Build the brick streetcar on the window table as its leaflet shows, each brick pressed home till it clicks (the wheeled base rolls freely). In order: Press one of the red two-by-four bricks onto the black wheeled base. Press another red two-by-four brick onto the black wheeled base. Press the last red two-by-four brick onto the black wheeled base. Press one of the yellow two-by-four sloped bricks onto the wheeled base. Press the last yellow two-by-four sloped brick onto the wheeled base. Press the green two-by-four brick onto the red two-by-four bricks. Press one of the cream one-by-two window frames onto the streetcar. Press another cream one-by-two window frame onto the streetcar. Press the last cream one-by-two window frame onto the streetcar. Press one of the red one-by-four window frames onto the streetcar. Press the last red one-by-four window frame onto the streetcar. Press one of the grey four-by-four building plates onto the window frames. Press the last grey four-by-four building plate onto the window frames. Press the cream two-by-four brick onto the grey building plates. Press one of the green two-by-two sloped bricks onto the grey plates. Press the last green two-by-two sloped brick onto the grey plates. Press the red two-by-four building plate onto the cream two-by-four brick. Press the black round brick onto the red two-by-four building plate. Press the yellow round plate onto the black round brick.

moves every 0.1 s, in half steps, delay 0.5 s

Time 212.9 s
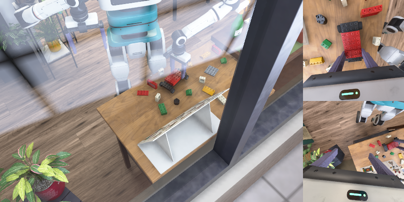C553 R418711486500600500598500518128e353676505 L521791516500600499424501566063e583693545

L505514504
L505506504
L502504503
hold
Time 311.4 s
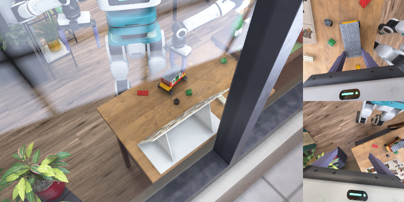C553 R410711490500600500600500509128e347676514 L521778515500600500424500565063e587690545

hold
L499502503
hold
hold
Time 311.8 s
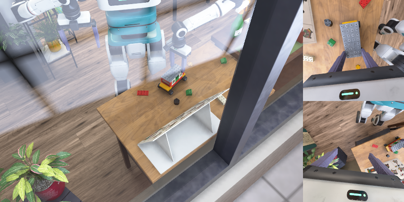C553 R410711490500600500600500509128e347676514 L521778515500600500424500565063e587690545

hold
L502484499
L507468496500496500500
L537460476500478500500
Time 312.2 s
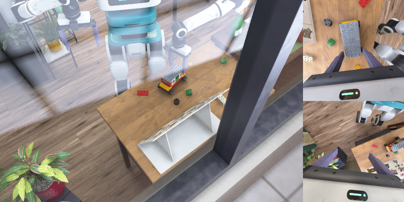C553 R410711490500600500600500509128e347676514 L521778516500600500424500565078e587690545

L570460453502456499500
L590472440502448499500e518486541
L595490437500448500500e512492533
L595504437500446500500e505494518
L593514438500446500500e502504503
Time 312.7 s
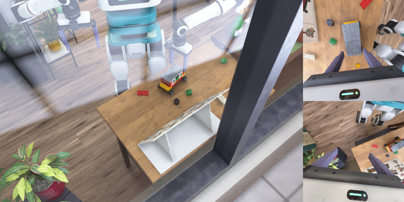C553 R410711490500600500600500509128e347676514 L524772513500600499419500559078e589687548

L594520435499448498500e498510494
L593530438499448498500e494508484
L590540440499448498500e491510475
L585550443498448497500
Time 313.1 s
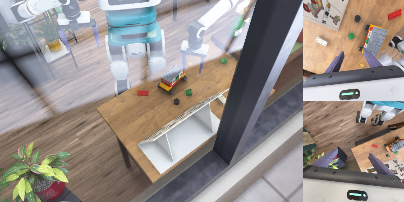C553 R410711490500600500600500509128e347676514 L544769499499600501402499522078e592685555

L578562448498446497500
L568568454499450498500
L540546471499470498500
hold
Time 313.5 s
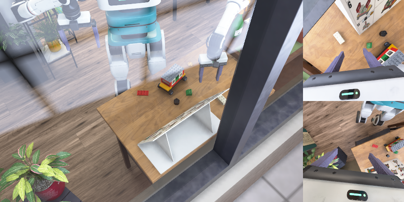C553 R410711490500600500600500509128e347676514 L565775485499600501402499481078e590687552

hold
L498500501
L500506500
L500532500
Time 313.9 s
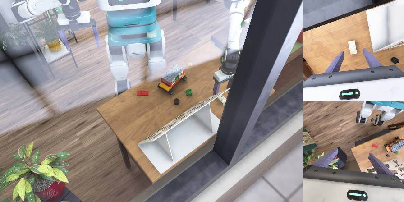C553 R410711490500600500600500509128e347676514 L579788475499600501414500449078e586692544

L498556501
L500554500
L499536498
L500516500
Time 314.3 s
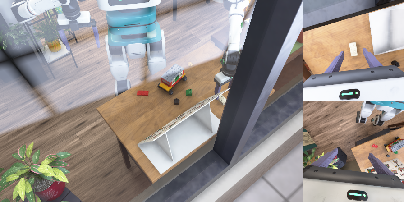C553 R410711490500600500600500509128e347676514 L579788475500600500414500449078e586693544

hold
L500500500
hold
L500500500500500500460
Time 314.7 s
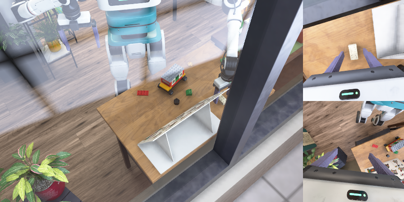C553 R410711490500600500600500509128e347676514 L579799475500600500414500449078e584697542

L500500500500500500460
L500500500500500500460
L500500500500500500460
L500500500500500500467
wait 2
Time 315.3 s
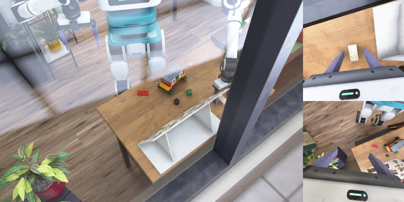C553 R410711490500600500600500509128e347676514 L579799475500600500414500449076e584697542

hold
hold
hold
L500446500
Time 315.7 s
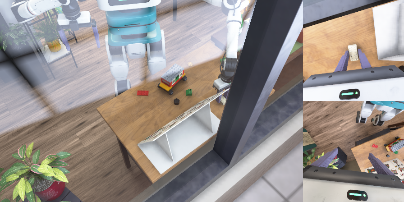C553 R410711490500600500600500509128e347676514 L579799475500600500414500449031e584697542

L494396502500504500500
L470388516500524500500
L440408528503544501500e517458529
L419428537503552501500
L406444543503554501500
L400460548501554502500
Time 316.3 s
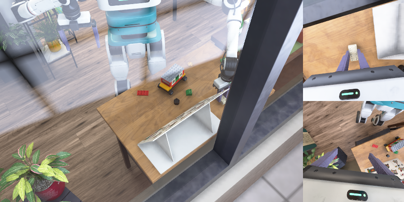C553 R410711490500600500600500509128e347676514 L579791475500600499414500450031e587693545

L395470551501554502500
L392482551503554501500
L389490550503554501500
L390500552501554502500e484492465
